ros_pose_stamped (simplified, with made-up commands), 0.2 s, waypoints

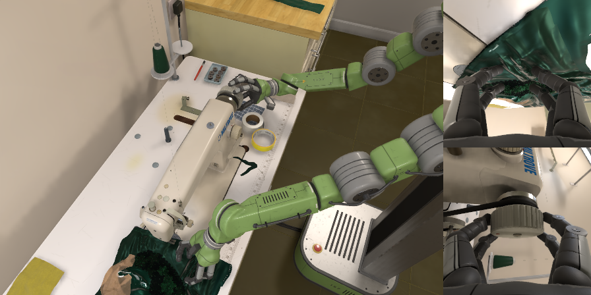R 657 64 175, 60 79 16, -23 -2 97, 81, tips 18 -49 146, 18 48 147, -18 44 147, -18 -44 147. L 524 596 25, 31 41 -85, -81 59 -1, 47, tips 18 31 146, 18 -31 147, -18 -31 147, -18 31 147. Camera 324 780 963, 27 -52 -81, -89 -46 0
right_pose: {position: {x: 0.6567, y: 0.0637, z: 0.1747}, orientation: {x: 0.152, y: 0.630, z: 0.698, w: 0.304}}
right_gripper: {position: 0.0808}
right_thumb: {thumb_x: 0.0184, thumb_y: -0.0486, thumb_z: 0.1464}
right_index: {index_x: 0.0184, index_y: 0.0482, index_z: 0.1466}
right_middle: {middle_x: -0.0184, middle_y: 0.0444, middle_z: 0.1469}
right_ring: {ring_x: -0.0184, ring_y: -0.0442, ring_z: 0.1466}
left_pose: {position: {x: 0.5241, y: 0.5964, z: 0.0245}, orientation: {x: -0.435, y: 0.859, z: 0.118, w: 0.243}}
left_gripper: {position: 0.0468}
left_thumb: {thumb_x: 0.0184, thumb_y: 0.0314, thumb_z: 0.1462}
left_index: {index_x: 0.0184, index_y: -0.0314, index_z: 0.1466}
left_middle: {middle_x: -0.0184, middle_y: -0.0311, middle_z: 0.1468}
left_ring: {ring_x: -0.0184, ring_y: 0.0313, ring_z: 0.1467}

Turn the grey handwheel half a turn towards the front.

right_pose: {position: {x: 0.6549, y: 0.0639, z: 0.1705}, orientation: {x: 0.153, y: 0.632, z: 0.696, w: 0.305}}
right_gripper: {position: 0.0706}
right_thumb: {thumb_x: 0.0184, thumb_y: -0.0496, thumb_z: 0.1464}
right_index: {index_x: 0.0184, index_y: 0.0482, index_z: 0.1476}
right_middle: {middle_x: -0.0184, middle_y: 0.0443, middle_z: 0.1479}
right_ring: {ring_x: -0.0184, ring_y: -0.0442, ring_z: 0.1476}
left_pose: {position: {x: 0.5208, y: 0.5947, z: 0.0312}, orientation: {x: -0.435, y: 0.859, z: 0.120, w: 0.239}}
left_gripper: {position: 0.0761}
left_thumb: {thumb_x: 0.0184, thumb_y: 0.0454, thumb_z: 0.1462}
left_index: {index_x: 0.0184, index_y: -0.0514, index_z: 0.1466}
left_middle: {middle_x: -0.0184, middle_y: -0.0431, middle_z: 0.1468}
left_ring: {ring_x: -0.0184, ring_y: 0.0433, ring_z: 0.1467}
